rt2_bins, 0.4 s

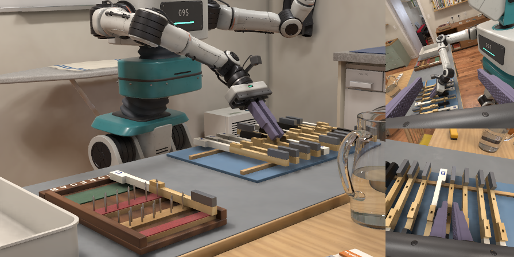R 566 -115 54, 72 -12 -68, -17 -99 0, 11. L 383 221 466, -12 -92 -38, -97 18 -13, 128. Base. Camera 1412 -1457 423, -63 74 -22, 77 64 -3

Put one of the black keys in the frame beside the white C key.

0 128 125 157 128 128 128 255 128 128 128 128 128 128 0 128 128 128
